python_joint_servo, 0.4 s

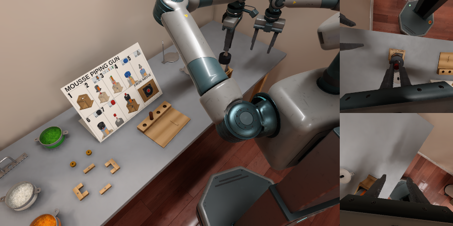R joints 102 40 -96 108 -81 89 108, 573 -194 177, 0 0 -100, -64 -77 0, 74. L joints 115 15 -105 96 114 -80 119, 573 5 235, 0 0 -100, -68 73 0, 17. Torso joints 691. Base. Camera -221 516 888, 59 -15 -79, -29 -96 -3
right.servo_j([1.785, 0.705, -1.668, 1.893, -1.406, 1.559, 1.877])
right.gripper.move(0.074)
left.servo_j([2.009, 0.269, -1.827, 1.674, 1.983, -1.404, 2.068])
left.gripper.move(0.017)
torso.move(0.691)
base.move(0.000, 0.000, 0.000)

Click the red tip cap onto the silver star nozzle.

left.servo_j([1.989, 0.270, -1.838, 1.690, 1.959, -1.384, 2.082])
left.gripper.move(0.011)
